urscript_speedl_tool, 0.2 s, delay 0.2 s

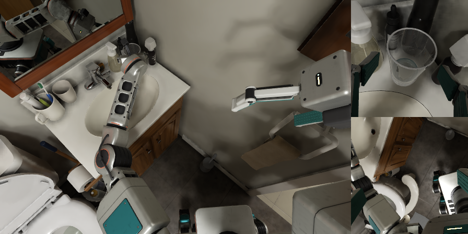R 203 349 181, -25 94 21, 96 28 -7, 144. L -179 725 681, -19 60 78, 97 0 24, 100. Camera 1669, 4 90 44, 100 -4 0

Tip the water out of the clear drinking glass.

speedl(in_tool([0.000, 0.001, 0.000, 0.00, 0.00, 0.00]), a=5) # right
rq_move(0) # right
speedl(in_tool([0.003, 0.000, 0.094, 0.00, 0.00, 0.00]), a=5) # left
rq_move(78) # left
